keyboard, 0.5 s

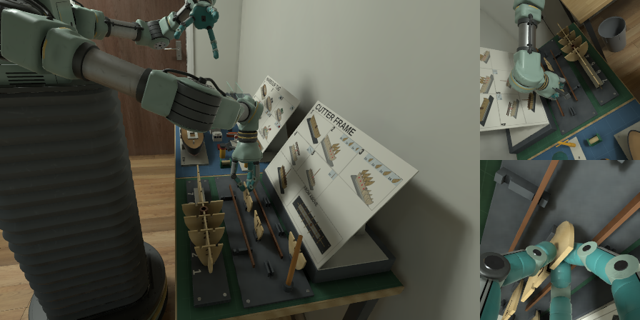R 55 497 675, 5 97 -25, 98 0 21, 6, tips 0 -12 147, 9 6 147, -8 6 148. L -113 94 929, 8 50 -86, -100 3 -8, 142, tips 0 82 147, 71 -41 147, -71 -41 147. Base. Camera 1367, 3 51 86, 100 -7 0

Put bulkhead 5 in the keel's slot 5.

R> a3 r28 s2 q2 z28 thumb 0 25 -19 index -27 -17 -28 middle 25 -14 -28
